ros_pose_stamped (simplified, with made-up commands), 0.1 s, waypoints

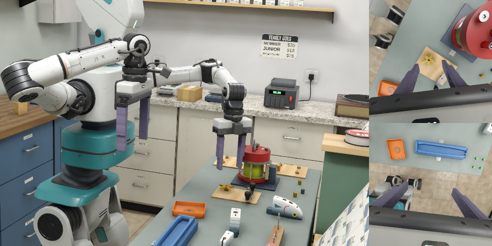R 320 -340 271, 0 0 -100, 0 -100 0, 128. L 491 100 99, 0 0 -100, 73 68 0, 66. Base. Camera 877 -1585 654, -31 92 -23, 94 33 5
right_pose: {position: {x: 0.3200, y: -0.3400, z: 0.2712}, orientation: {x: 1.000, y: -0.001, z: 0.001, w: 0.002}}
right_gripper: {position: 0.1280}
left_pose: {position: {x: 0.4913, y: 0.1003, z: 0.0993}, orientation: {x: -0.399, y: -0.917, z: -0.002, w: 0.001}}
left_gripper: {position: 0.0664}
base: {forward: 0.0000, left: 0.0000, turn_left: 0.000}

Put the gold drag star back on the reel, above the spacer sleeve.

right_pose: {position: {x: 0.3200, y: -0.3398, z: 0.2713}, orientation: {x: 1.000, y: -0.001, z: 0.002, w: -0.001}}
left_pose: {position: {x: 0.4859, y: 0.0922, z: 0.0602}, orientation: {x: -0.304, y: -0.953, z: -0.001, w: 0.001}}
base: {forward: -0.0001, left: 0.0001, turn_left: 0.000}
